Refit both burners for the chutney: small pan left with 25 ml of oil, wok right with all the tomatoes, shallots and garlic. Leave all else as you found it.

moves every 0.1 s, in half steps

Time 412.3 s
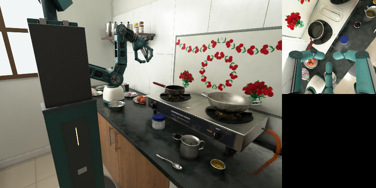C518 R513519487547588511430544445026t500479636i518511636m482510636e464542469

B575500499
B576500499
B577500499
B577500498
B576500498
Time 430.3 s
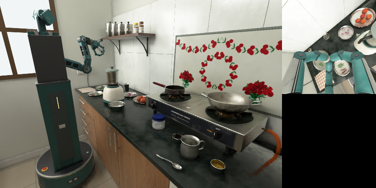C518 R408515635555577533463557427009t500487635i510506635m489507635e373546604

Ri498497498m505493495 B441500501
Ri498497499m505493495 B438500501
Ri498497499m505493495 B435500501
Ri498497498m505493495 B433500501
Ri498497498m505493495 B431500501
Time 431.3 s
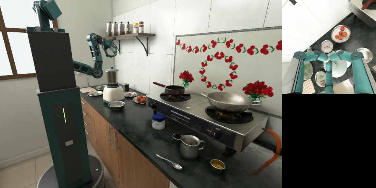C518 R451515577554577533464557426009t500487635i510506635m489507635e416546545

Ri499497498m505493494 B424500501
Ri499497498m505493494 B424500501
Ri499497498m505493494 B423500501
Ri499497499m505493495 B424500501
Ri499497499m505493495 B425500501
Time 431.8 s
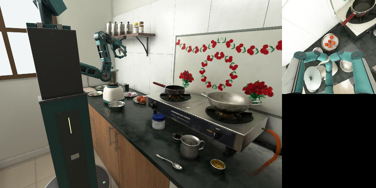C518 R475515544554577534464557426009t500487635i510506635m489507635e440546512

Ri499497499m505493495 B425500501
Ri499497498m505493495 B425500502
Ri499497498m505493495 B426500502
Ri499497498m505493495 B428500501
Ri499497499m505493495 B429500501
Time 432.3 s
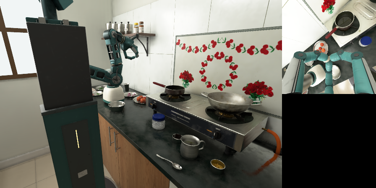C518 R498515512554577534464557426009t500487635i510506635m489507635e463546481

Ri499496499m505493495 B431500501
Ri499496499m505493495 B433500501
Ri499496498m505493495 B436500501
Ri499496498m506493495 B438500501
Ri499496498m506493495 B441500501
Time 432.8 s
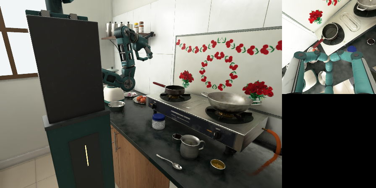C518 R519515484554577534465557426009t500487635i510506635m489507635e485546452

Ri499496498m506493495 B444500501
Ri499496498m505493494 B447500501
Ri499496498m505493494 B450500500
Ri499496498m505493494 B453500500
Ri499496498m505493494 B457500500
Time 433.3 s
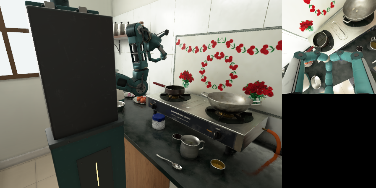C518 R536515461554577534465557426009t500487635i510506635m489507635e501546430

Ri499496498m505493494 B461500501
Ri499496498m505493494 B465500501
Ri499496498m505493495 B468500501
Ri499496498m505493495 B472500500
Ri499496498m505493495 B477500500
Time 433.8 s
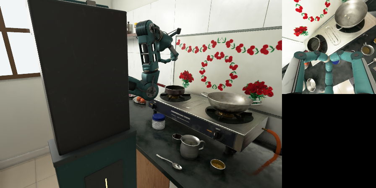C518 R547515447554577534465557426009t500487635i510506635m489507635e512546415

Ri499496498m505493495 B481500500
Ri499496498m505493495 B485500500
Ri499496498m505493495 B490500500
Ri499496498m505493495 B494500500
Ri499496498m505493495
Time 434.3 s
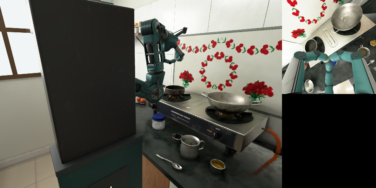C518 R551515441554577534465557426009t500487635i510506635m489507635e517546410

Ri499496498m505493495
Ri499496498m505493495
Ri500496498m505493495
Ri500496498m505493495
Ri500496498m505493495
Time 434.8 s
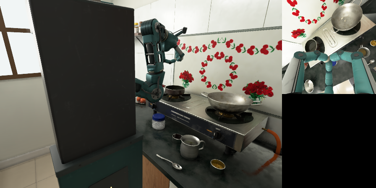C518 R551515441554577534465557426009t500487635i510506635m489507635e517546410

Ri499496498m505493495
Ri500496499m505493495
Ri500496499m505493495
Ri500496499m505493495
R506504498i500496498m505493495
